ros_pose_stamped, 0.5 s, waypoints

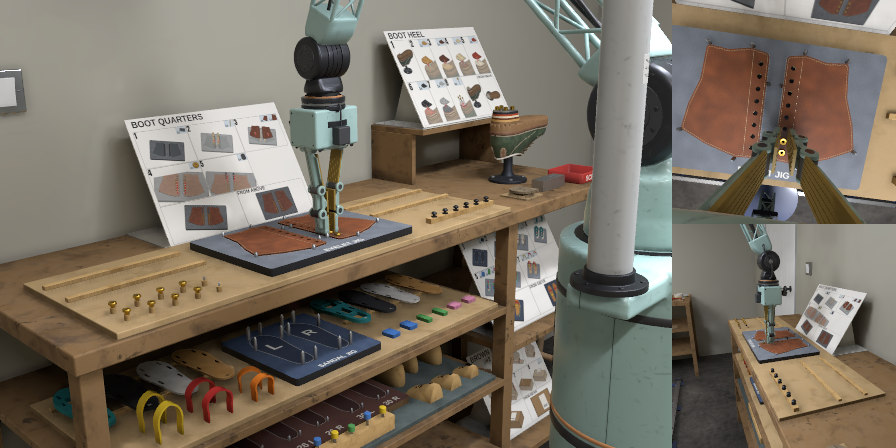R 728 -36 55, 0 0 -100, -1 -100 0, 12. Camera -433 1061 477, 69 -67 -26, -70 -71 -2
pose: {position: {x: 0.7279, y: -0.0359, z: 0.0549}, orientation: {x: -1.000, y: 0.004, z: 0.000, w: 0.000}}
gripper: {position: 0.0125}

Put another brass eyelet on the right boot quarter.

pose: {position: {x: 0.7278, y: -0.0348, z: 0.0685}, orientation: {x: -1.000, y: 0.005, z: -0.002, w: 0.001}}
gripper: {position: 0.0247}
